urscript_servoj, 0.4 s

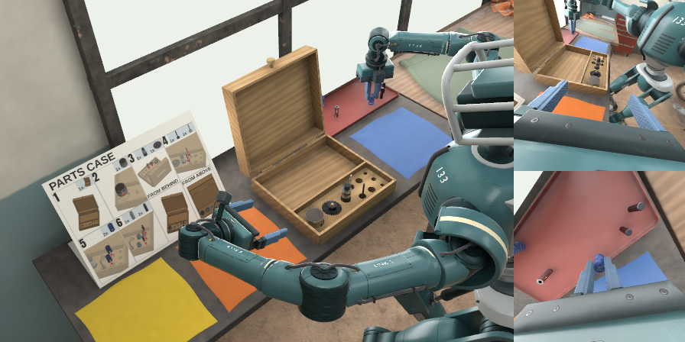R joints 121 79 -122 92 -84 88 -115, 419 -488 858, 0 0 -100, -80 -60 0, 19. L joints 110 50 -124 66 -5 99 -105, 469 245 981, -38 -85 -37, -91 41 0, 110. Torso joints 267. Base. Camera 99 956 1907, 34 -63 -69, -90 -43 -5
servoj([2.1166, 1.3738, -2.1338, 1.6087, -1.4693, 1.5420, -2.0128]) # right
rq_move(211) # right
servoj([1.9263, 0.8717, -2.1563, 1.1471, -0.0858, 1.7229, -1.8308]) # left
rq_move(0) # left
set_torso([0.267])
set_base([0.000, 0.000, 0.0000])

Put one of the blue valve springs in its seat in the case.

servoj([2.1825, 1.3716, -2.0564, 1.7104, -1.4401, 1.6728, -1.9003]) # right
rq_move(232) # right
